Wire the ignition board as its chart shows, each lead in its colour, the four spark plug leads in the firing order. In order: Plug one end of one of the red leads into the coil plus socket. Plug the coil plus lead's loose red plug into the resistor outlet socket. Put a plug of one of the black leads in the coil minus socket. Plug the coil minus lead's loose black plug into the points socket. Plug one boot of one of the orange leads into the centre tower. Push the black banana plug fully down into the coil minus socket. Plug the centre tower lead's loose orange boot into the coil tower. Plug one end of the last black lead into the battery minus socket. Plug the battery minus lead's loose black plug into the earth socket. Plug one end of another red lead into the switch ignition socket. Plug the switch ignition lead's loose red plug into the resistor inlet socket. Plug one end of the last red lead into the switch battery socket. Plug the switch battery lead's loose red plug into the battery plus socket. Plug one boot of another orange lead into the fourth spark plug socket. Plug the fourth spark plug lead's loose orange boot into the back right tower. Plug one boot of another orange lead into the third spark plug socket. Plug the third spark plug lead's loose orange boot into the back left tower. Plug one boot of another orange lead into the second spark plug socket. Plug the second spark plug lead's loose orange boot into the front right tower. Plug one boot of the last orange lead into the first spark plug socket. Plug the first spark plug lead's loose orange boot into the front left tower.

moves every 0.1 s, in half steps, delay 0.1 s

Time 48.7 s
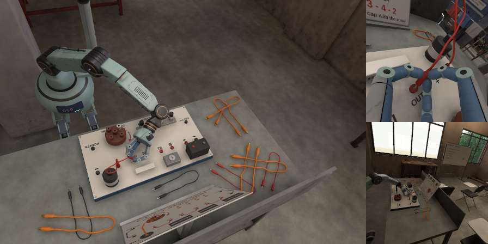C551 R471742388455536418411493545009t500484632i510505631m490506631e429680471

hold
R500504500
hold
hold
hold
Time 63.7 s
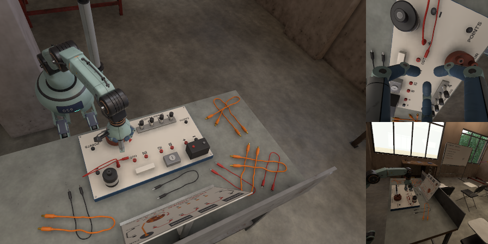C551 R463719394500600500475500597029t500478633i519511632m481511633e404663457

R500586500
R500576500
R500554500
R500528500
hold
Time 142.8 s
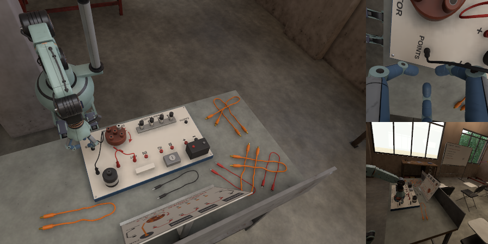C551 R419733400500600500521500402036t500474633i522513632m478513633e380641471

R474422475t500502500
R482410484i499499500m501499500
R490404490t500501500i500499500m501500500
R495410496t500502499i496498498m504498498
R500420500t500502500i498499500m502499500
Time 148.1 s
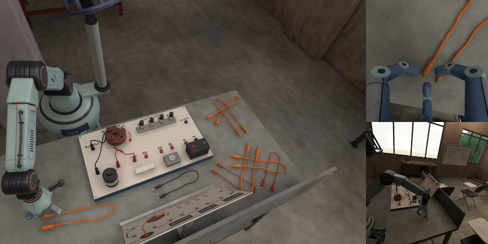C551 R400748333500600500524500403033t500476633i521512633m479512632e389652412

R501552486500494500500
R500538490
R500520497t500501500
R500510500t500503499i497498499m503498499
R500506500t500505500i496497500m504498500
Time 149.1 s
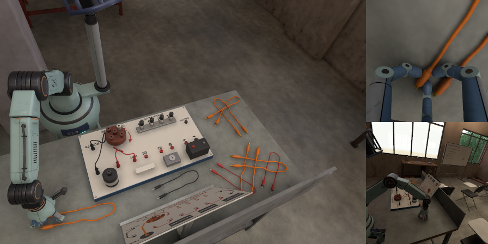C551 R400759330500600500527500404021t500481632i516509632m484510632e389657406

Rt500501500i498499499m502498499
Rt500504498i496498497m503498497
Rt500504498i495497497m504497497
Rt500504499i496496498
Rm503498499
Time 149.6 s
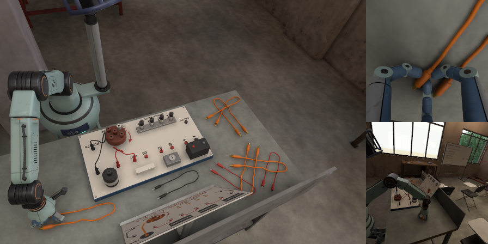C551 R400760330500600500527500404017t500482631i513508631m487508631e389658406

hold
hold
hold
hold
R500498500
R500492500i498495498m501497499
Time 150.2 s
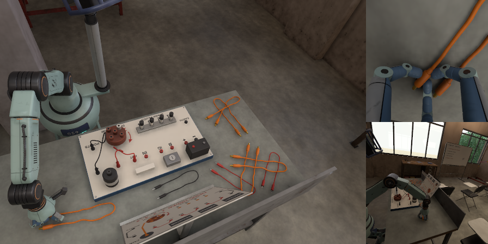C551 R400760330500600500527500404016t500482631i512508631m488508631e389658406

R500486500i499496498m500498500
R500480500i500497499m498499501
R500478500
R500476500i499497499
R500476500m499498500
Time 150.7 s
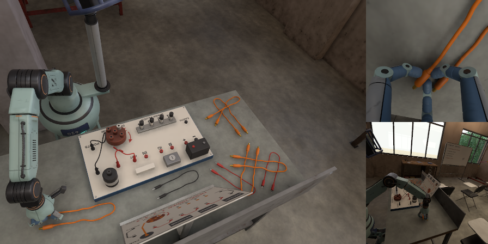C551 R400756330500600500527500404017t500481632i513507631m487508631e389656408

R500478500
R500482500
R500488500
hold
hold
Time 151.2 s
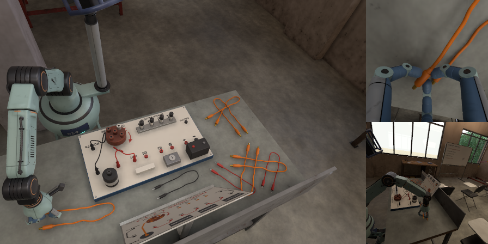C551 R400750330500600500527500404017t500481632i513508631m487507632e389654409

hold
R499488504500494500500t500506496i497495497m502497498
R499472512499486502500i496494497m503496498
R500452523496476502500t500508495i495493496m504495497
R500432533496466502500t500508496m503496498
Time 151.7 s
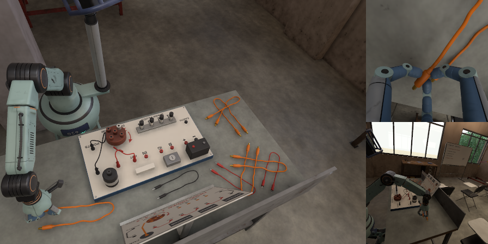C551 R400746332499600499534499406015t500482632i513507631m488507631e389652411

R497412540495456504500
R498400546494448505500
R497392550492446507500
R498392553492446507500t500509495i494493496m504495498
R498398556494444508500t500510494i493492495m505494497
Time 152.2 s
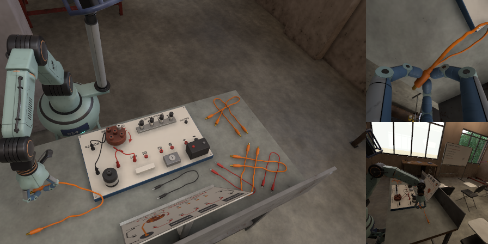C551 R399720344497600491572496431015t500482632i513507631m488507631e387639430

R497410560496444509500i492491494m506494496
R498430573498444509500
R497450588503444510500m505494496
R497470600509442512500
R498486606513442512500
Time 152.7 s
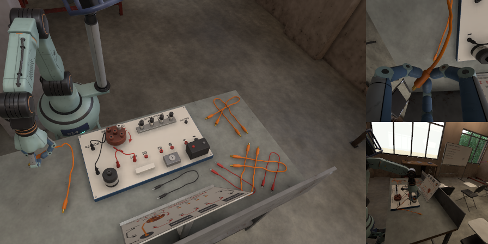C551 R398700365496599487598502479014t500482632i512507632m489506631e383629455

R506496602514438511500
R518500593514438508500
R535502576514436508500
R550500560514436505500i494491494m503494497
R565500544513436502500
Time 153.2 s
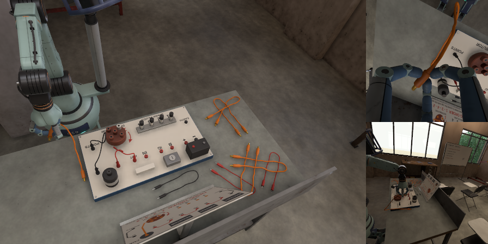C551 R403699390492600494592510538014t500482632i512507632m489506631e377627473

R575502536512434501500
R579502532510434500500
R578500529510434500500
R580500530510434503500
R582502531512436501500
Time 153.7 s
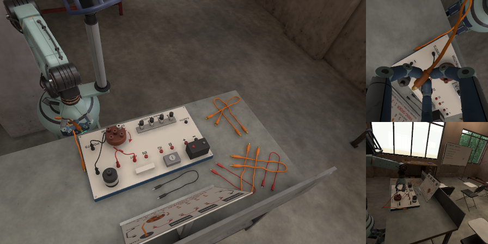C551 R423699400492600499551505586014t500482632i512507632m489506631e374627468

R576502532511448498500
R566500532514466495500
R553500532519488492500
R542502531523510492500t500510493i494490493m502494498
R533502530529532492500t500509494i495492495m500495499
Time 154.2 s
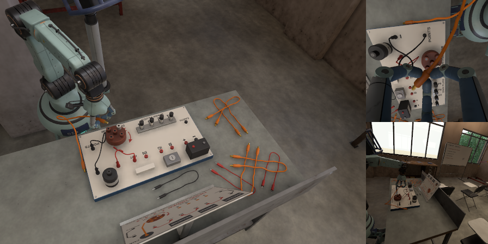C551 R441699409494599510520491598014t500482632i512507632m489506631e379628460

R524504528533548492500t500508495i496493496m500496499
R518506526536554495500i496494496m499496499
R513512522540556500500m500496499
R510518517541554506500t500509494
R508526513542552507500
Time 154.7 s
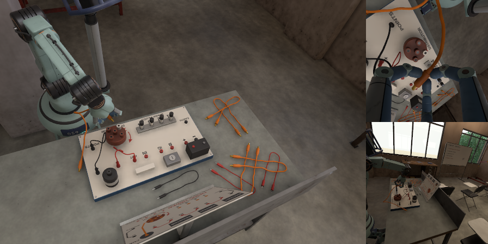C551 R448701417509591541560462571014t500482632i512507632m488506632e384629455

R507530510543550510500
R506532509546548512500
R504532508548546513500
R502534507546544515500
R502534507548542516500
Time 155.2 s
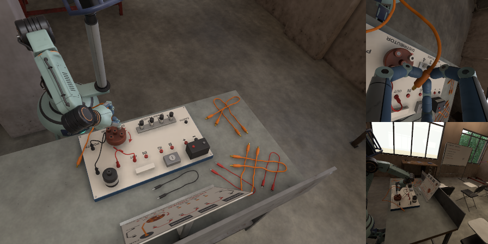C551 R450709421526569568586452516014t500482632i512507632m488507632e389632447

R504532508549542514500
R504530508551540516500
R503530510552538517500
R502532507548532516500t500507498i493496496m507496495
R502532507542528514500
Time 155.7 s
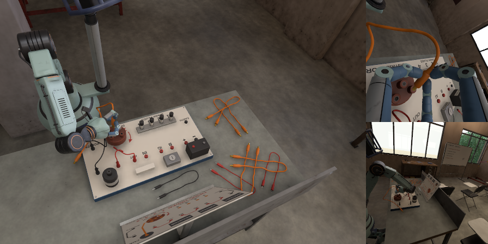C551 R452716423546538580589472463014t500482631i512507632m488507632e393638435

R501530506532522511500
R499526504521514508500
R500518503512508504500
R502514501
hold
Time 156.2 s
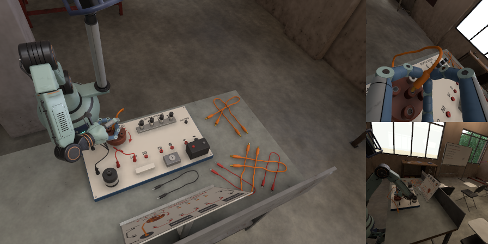C551 R452723424555524580583489446012t500483633i510508632m491507630e395642427

hold
Rt500507496m503496498
hold
hold
R502500501500500497500
R503502502496500495500i496493496
